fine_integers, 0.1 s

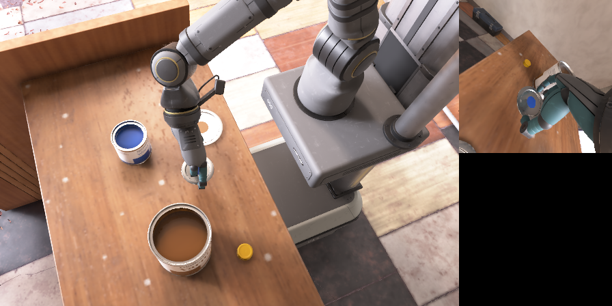R 415 95 72, 0 1 -100, 17 99 1, 39, tips 13 5 96, 13 76 97, 5 38 53. Camera 498 385 735, -21 -40 -89, -92 38 5
41534,9491,7177,-2700,-31294,-90,3922,1266,518,9621,1260,7608,9731,534,3792,5254

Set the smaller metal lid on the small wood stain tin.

46006,4549,8850,175,-31407,-80,2382,1349,1815,9424,1408,6009,9526,534,3796,5236
